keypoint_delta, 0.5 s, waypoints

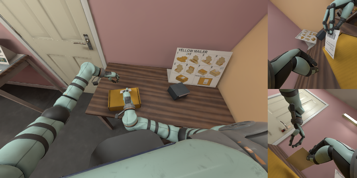R -48 493 328, -10 57 81, -7 -82 57, 0, tips 13 34 104, 19 41 105, 3 44 104. L -127 513 433, 23 97 7, -92 24 -32, 3, tips 13 -31 104, 18 -47 106, 3 -47 105. Base. Head -14 52. Camera 1454, 1 82 58, 100 -1 0

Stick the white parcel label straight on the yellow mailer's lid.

R503519502500501500506501500t502513495i498492497m501494497 L554513476476504492485506498t500500500i500500500m500500500 B500500500
